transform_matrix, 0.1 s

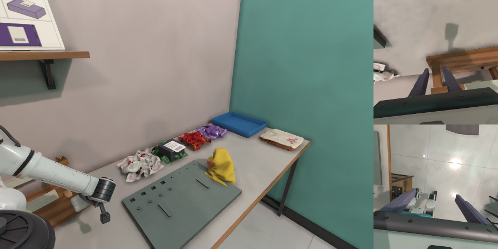R 416 -145 416, 0 0 -100, 0 -100 0, 128. L 169 726 63, -12 77 -62, -99 -15 0, 44. Base. Head 49 24. Camera 131 69 613, 60 69 -41, 75 -66 0
right matrix: 1.000 0.000 0.000 0.416 0.000 -1.000 -0.001 -0.145 0.000 0.001 -1.000 0.416; gripper: 0.128
left matrix: 0.097 -0.988 -0.120 0.169 -0.616 -0.154 0.773 0.726 -0.782 -0.001 -0.624 0.063; gripper: 0.044
base: 0.000 0.000 0.000
head: 0.849 0.421

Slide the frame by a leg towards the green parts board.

left matrix: 0.096 -0.988 -0.119 0.166 -0.617 -0.152 0.772 0.738 -0.781 -0.001 -0.625 0.052
base: 0.000 0.000 0.001
